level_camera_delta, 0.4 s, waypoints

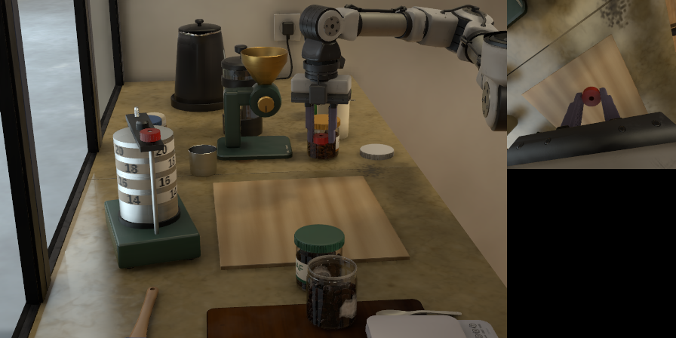R 126 496 1503, 1 100 0, 97 -1 -24, 31. Base. Camera 620, -1 35 94, 100 2 0

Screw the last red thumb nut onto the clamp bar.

R412432461499442501470 B500500500
